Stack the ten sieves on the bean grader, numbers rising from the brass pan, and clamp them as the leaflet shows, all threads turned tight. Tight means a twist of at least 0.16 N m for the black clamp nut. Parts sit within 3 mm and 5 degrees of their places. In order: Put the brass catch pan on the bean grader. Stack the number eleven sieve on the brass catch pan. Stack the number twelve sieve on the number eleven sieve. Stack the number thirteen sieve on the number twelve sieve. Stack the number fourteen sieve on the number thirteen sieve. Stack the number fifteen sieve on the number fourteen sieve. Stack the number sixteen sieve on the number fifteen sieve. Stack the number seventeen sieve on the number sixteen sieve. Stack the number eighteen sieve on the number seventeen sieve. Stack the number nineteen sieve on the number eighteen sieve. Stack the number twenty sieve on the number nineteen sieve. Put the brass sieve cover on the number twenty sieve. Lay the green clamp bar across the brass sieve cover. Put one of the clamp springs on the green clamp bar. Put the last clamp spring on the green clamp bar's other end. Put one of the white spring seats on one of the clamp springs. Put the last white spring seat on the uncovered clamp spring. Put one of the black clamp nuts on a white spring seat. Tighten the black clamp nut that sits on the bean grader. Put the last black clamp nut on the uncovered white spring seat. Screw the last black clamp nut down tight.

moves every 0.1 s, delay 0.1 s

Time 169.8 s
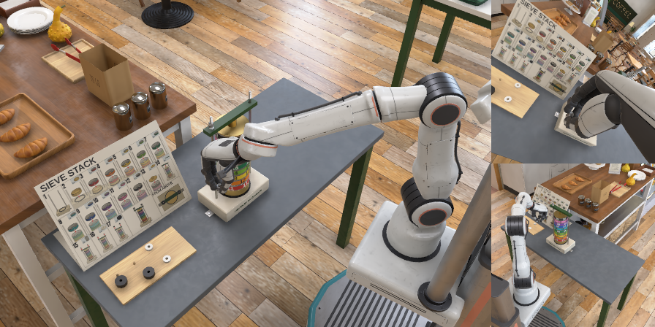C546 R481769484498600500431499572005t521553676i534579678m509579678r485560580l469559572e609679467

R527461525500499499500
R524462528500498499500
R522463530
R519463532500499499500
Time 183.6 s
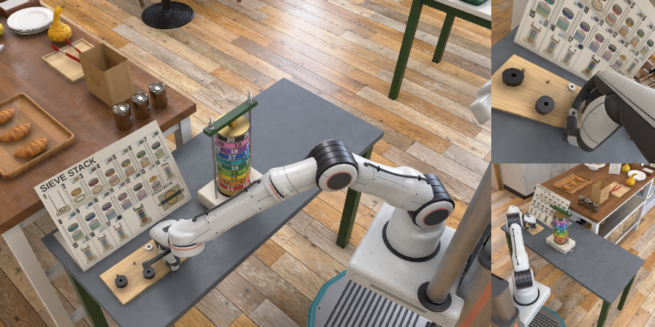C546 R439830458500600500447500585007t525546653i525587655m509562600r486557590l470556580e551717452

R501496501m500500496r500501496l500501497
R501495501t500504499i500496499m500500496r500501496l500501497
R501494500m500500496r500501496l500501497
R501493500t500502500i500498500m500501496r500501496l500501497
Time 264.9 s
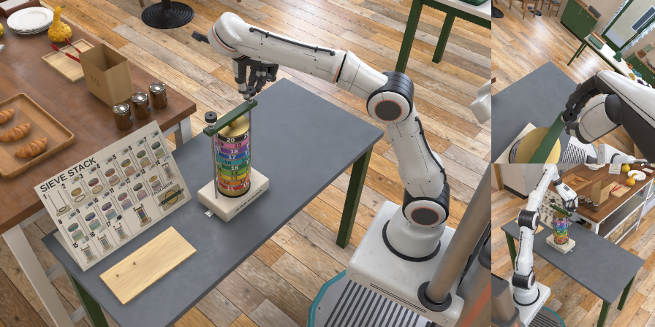C546 R501729541498600501559500581025t517544676i534590677m509590677r486561580l469559572e585688480

hold
hold
Rt508515496i498492498m500494498
Rt503506499i499497499m500498499
R502499499t500499500i500501500m500501500
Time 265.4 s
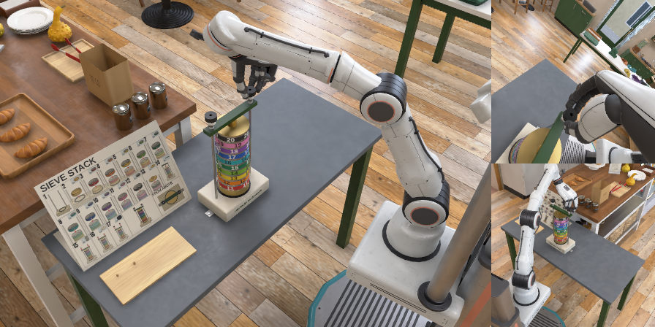C546 R501729541500600500560500580026t519544676i534590677m509590677r486561580l469559572e581690481

R502499500500499500500t500499500i500501500m500501500
R502499500500488500500t500498500i500501500m500502500
R502499500500476500500t500498500i500502500m500502500
R502499500500468501500t500495500i500504500m500505500r500500501l500500501
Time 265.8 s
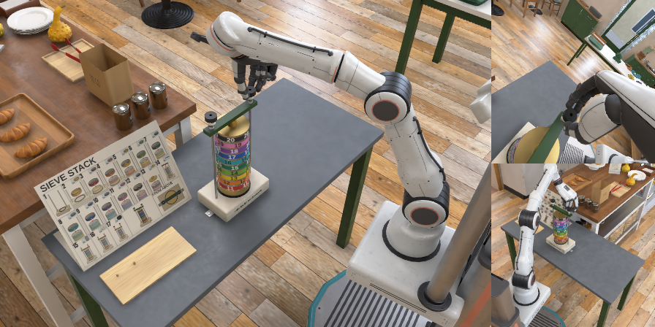C546 R501729541500600500550500586030t519541676i534593678m509592677r486561580l469559572e584688480

R502499500500463501500t501494500i500505500m500505500r500500504l500499502
R502498500501462502500t502495500r500499506l501497507
R502498499501461502500r500497510l501498504
R502498499501470502500t502507501i499494501m500495501r500496511l501498510
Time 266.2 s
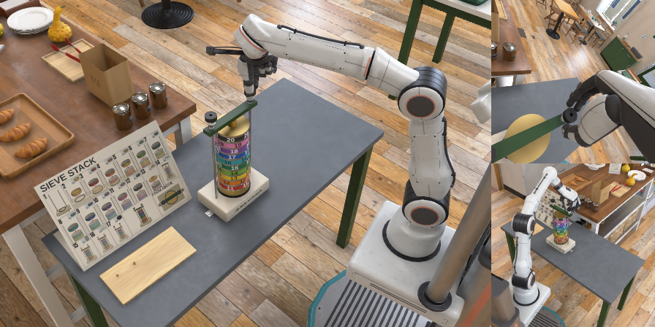C546 R501729541501600499499501600041t520535676i534598678m509597677r486560585l469557577e601681475

R502498499501485502500t501511501i499489501m500489501
R502499500t501511500
Rt501503499i500498499m500500499r500500499l500500501
R501500499500500501500t501509496i499496497m500499497r500500496l501500496
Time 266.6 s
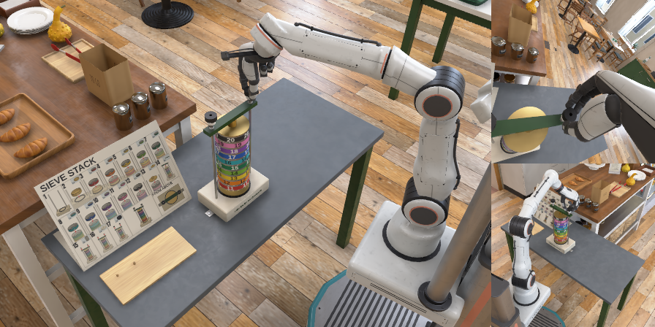C546 R501729541501600500478500598028t521542677i534592680m509589679r486557594l470556585e609679473

Rt502517494i498492496m499495496
R501499500500504501500t501511497i499493498m500496498r500500496l501501496
R501498500500511501500t501511498i499491498m500495499r500500496l501501496
R501498500500517500500r500500496
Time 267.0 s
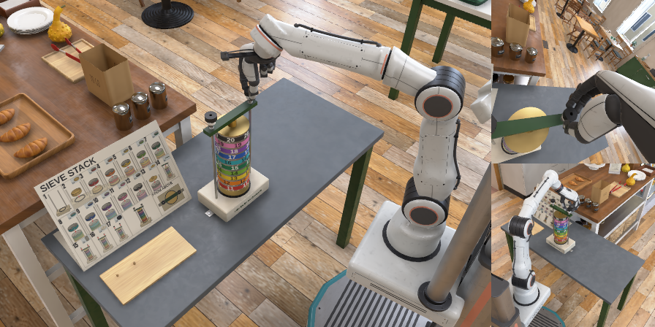C546 R501729541499600500483500598026t521544675i534593678m509590677r486557589l470556580e609679473

R501498500500519500500t503513497i498491498m500494499r500501496l500501497
R501499500500515500500t504512497m500496499r500501496l500501497
R501499500t505514496m500495498r500501496l500501497
Rt507517495i498491497m499494497r500501496l500501497
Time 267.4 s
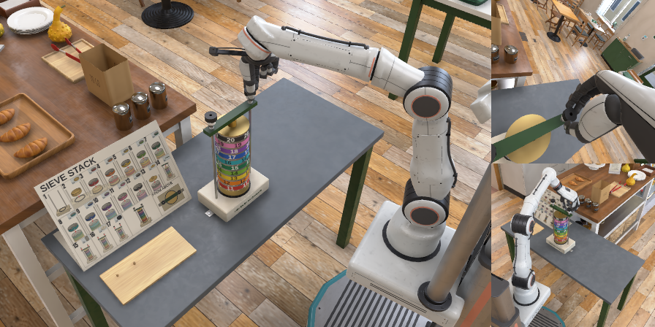C546 R501729541499600501505499600025t518544676i534591678m509589677r486557584l470558576e603681474

Rt507518495i498490497m499493497l500501497
Rt508519495i498488497m499491497r499502498
Rl500501498
hold
R501498501m500493498r500502499
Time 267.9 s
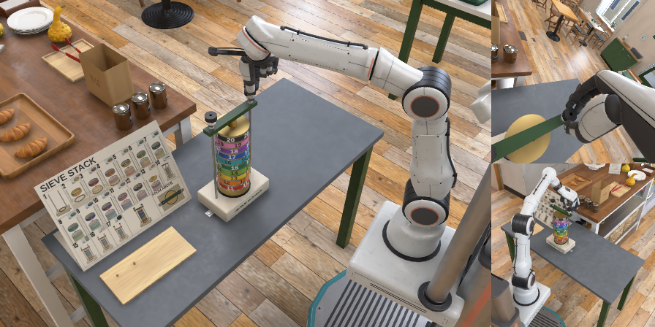C546 R501729541499600501505499600024t518544676i534591678m508588677r486559580l469559572e603681474

hold
Rt509520494
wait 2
R501499501500509500500
R501499501499516500500
R500499500499519500500
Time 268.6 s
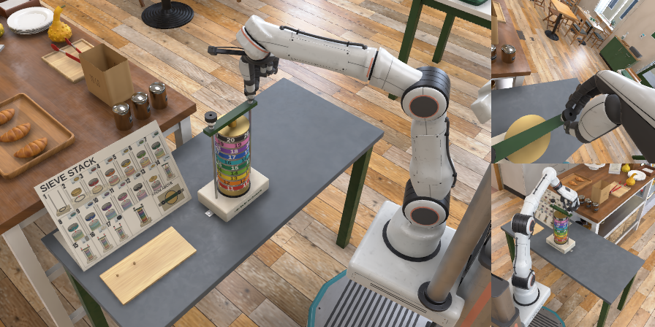C546 R501729541499600500510500600024t518544676i534590678m509588677r486561580l469560572e601681475

R500499500500518499500t512521494m500493497
R500499500500512499500
hold
Rt516520494m499492496
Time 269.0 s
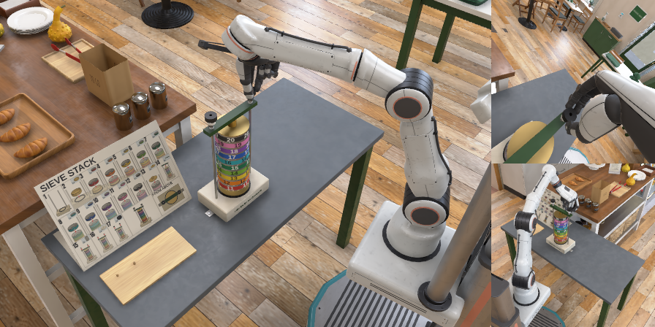C546 R501729541499600501532500595024t515544676i534589678m509589678r486561580l469560572e594684477

hold
Rt513516497i498492498m500494498
R500498501t504505499i499497499m501498500
Rt500499500i500501500m501501501
R500498501t500499500i500501500m500502500
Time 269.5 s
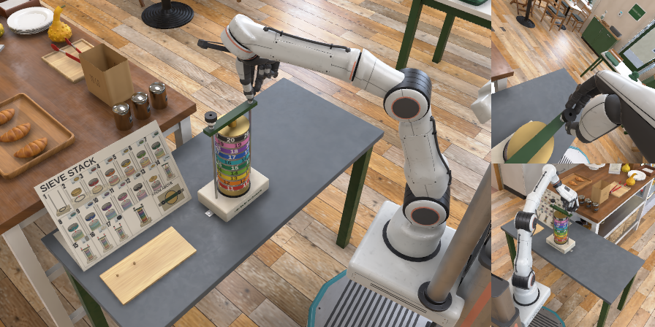C546 R501729541500600500533500595024t514544676i534590678m509589678r486561580l469560572e593684477

R500497501t501498500i500502500m500503500
R502492500t501498500i500502500m500503500
R504486497t502495500i500505500m500506500r500499502l500499502
R509479492t505493500i500506500m500506500r500498506
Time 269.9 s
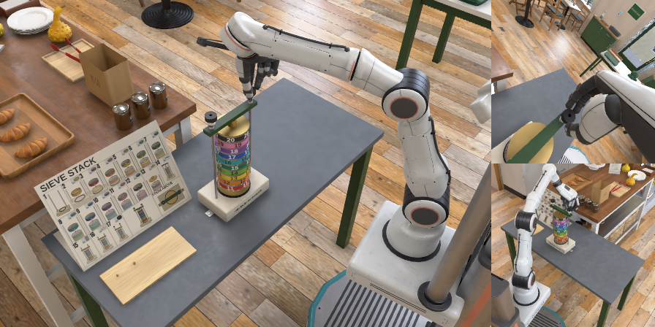C546 R501727541500600500533500594031t514541676i534593678m509592678r486561580l469560572e592684477

R515474487t505495501r500498505l501497507
R521474482t505497501m500502500r500498509l501498504
R524478479l501498508
R525483478r500499506
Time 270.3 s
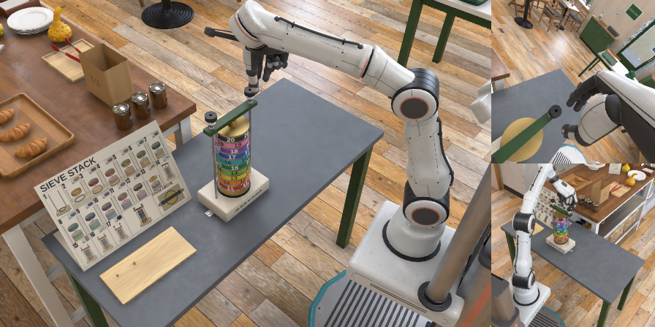C546 R508716535499600501533500594042t520535677i534598678m509598678r486558588l469557578e597682475

R524487479l501499506
R520491483r500500503
R514494488i499500500
R507497495
